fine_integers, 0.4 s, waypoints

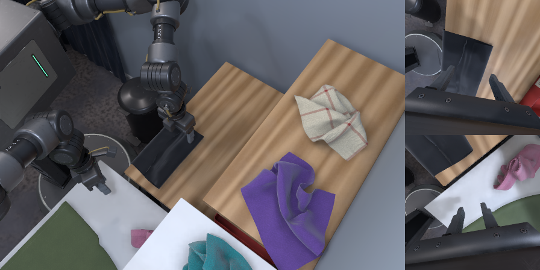R 425 -114 908, 22 -5 -97, 80 -56 21, 38. L 538 150 886, 3 0 -100, 98 -19 3, 80. Base. Camera 858 -269 1842, -23 41 -88, 90 44 -3
42478,-11405,90791,26317,13952,2604,3780,53812,15046,88613,24100,19833,287,8004,0,0,0

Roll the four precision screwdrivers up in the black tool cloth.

41470,-15398,92207,27558,12471,2181,4080,54105,14621,88749,24189,19916,120,8004,-4,0,10
